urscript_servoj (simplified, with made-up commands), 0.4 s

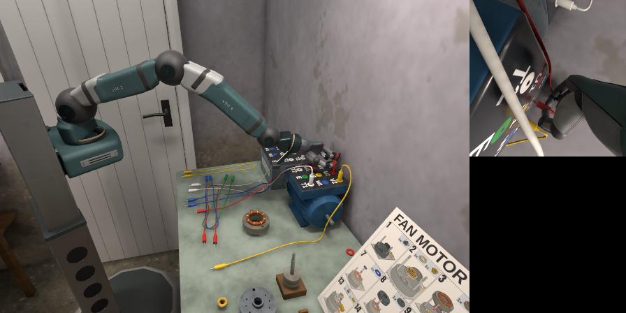R joints 45 65 69 -26 -79, 621 -601 189, 10 -93 -35, 99 12 -4, 1, tips 17 35 107, 19 57 109, 7 45 63. Torso joints 754. Base. Camera -112 -967 657, 56 67 -49, 75 -66 -3
servoj([0.7824, 1.1315, 1.2006, -0.4565, -1.3849])
rq_move(252)
set_thumb([0.017, 0.035, 0.107])
set_index([0.019, 0.057, 0.109])
set_middle([0.007, 0.045, 0.063])
set_torso([0.754])
set_base([0.000, 0.000, 0.0000])

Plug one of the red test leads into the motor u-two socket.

servoj([0.7821, 1.1407, 1.1956, -0.4607, -1.3852])
rq_move(255)
set_thumb([0.019, 0.047, 0.100])
set_index([0.021, 0.045, 0.102])
set_middle([0.007, 0.044, 0.063])
set_base([0.000, 0.000, -0.0001])
